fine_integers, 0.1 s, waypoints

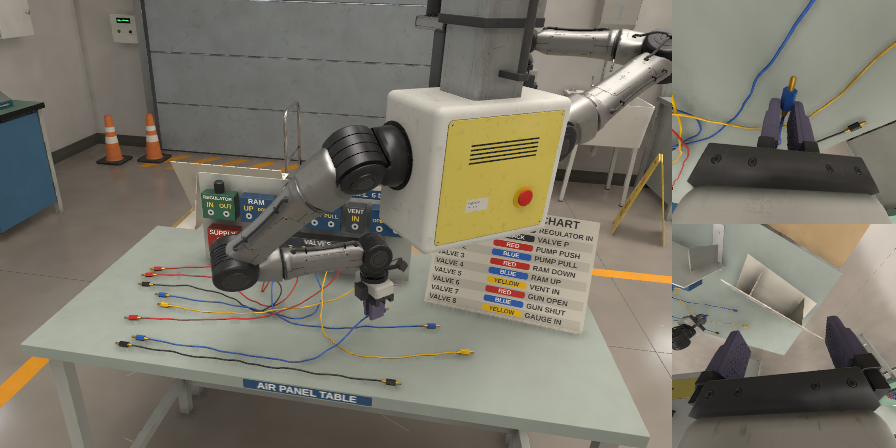R 326 -402 526, 0 0 -100, 0 -100 0, 94. L 164 97 80, 0 -6 -100, -99 -10 0, 13. Base. Camera -764 652 828, 82 -39 -43, -42 -91 3
32630,-40199,52552,31414,-20,0,9400,16421,9707,7979,22986,-20761,676,1309,0,0,0

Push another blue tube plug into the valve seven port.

32582,-40181,52563,31413,-19,-3,9400,18466,9420,8286,23892,-19741,715,0,4,10,-7
